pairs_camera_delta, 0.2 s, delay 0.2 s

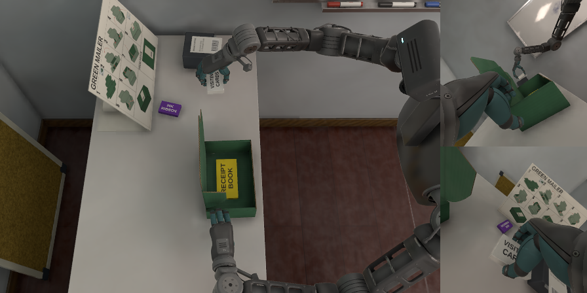R -22 -225 1504, 0 44 90, -100 6 -3, 53, tips 15 10 124, 21 78 125, 4 78 126, -12 78 121. L 9 232 1306, -9 -23 97, 7 97 23, 49, tips 15 -15 124, 21 -79 125, 4 -79 125, -13 -80 122. Base. Camera 2147, 0 -44 -90

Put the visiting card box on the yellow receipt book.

R: position x=+52 y=+64 z=-31 rotation rx=-0.3 ry=+0.6 rz=+0.3 grip=-15 thumb thumb_x=-1 thumb_y=+16 thumb_z=-1 index index_x=+0 index_y=-7 index_z=-1 middle middle_x=+0 middle_y=-5 middle_z=-1 ring ring_x=+0 ring_y=-1 ring_z=+0 | L: position x=+0 y=+0 z=+0 grip=+1 thumb thumb_x=+0 thumb_y=+0 thumb_z=+0 index index_x=+0 index_y=+0 index_z=+0 middle middle_x=+0 middle_y=+0 middle_z=-1 ring ring_x=+0 ring_y=+0 ring_z=+0
